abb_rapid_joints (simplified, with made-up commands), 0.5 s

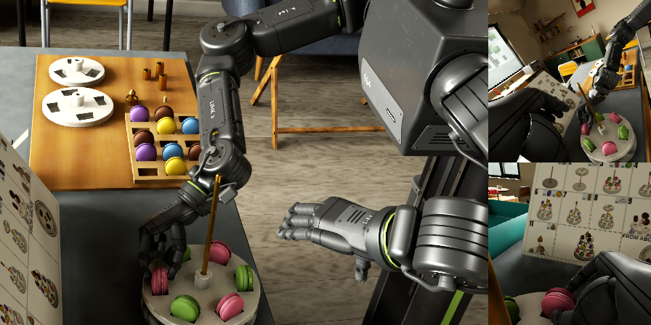R joints 67 6 -100 88 15 -53 125, 505 180 67, 7 60 -80, 100 -5 5, 12, tips 14 21 104, 13 54 105, 6 37 57, -8 35 51, -18 34 46. L joints -49 69 69 114 128 -80 -34, 336 376 298, -3 -36 -93, -66 71 -25, 81, tips 13 10 103, 18 -89 104, 3 -90 105, -11 -90 102, -24 -88 86. Torso joints 775. Base. Camera 616 906 804, -24 -79 -57, -97 19 14
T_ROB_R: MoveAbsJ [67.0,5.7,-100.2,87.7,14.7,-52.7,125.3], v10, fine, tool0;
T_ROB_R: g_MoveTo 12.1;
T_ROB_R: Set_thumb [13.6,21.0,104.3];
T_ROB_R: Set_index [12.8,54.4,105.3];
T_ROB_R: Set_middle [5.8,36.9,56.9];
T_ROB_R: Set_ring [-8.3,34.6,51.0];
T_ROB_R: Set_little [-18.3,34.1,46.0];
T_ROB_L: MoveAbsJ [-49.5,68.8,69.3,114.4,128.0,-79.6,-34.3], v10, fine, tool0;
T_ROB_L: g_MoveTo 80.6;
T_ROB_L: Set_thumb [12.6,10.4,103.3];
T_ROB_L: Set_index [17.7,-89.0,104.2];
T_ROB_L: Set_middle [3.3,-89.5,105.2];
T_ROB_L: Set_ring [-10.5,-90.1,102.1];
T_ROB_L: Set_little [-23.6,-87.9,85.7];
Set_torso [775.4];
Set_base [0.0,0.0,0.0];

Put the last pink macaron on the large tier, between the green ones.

T_ROB_R: MoveAbsJ [67.0,5.6,-100.2,87.7,14.7,-52.6,125.3], v10, fine, tool0;
T_ROB_R: g_MoveTo 12.2;
T_ROB_R: Set_thumb [13.6,20.3,104.6];
T_ROB_R: Set_index [12.7,54.9,105.2];
T_ROB_R: Set_middle [5.8,37.0,58.3];
T_ROB_R: Set_ring [-8.2,34.8,51.6];
T_ROB_R: Set_little [-17.6,34.2,45.9];
Set_base [0.1,0.1,0.0];
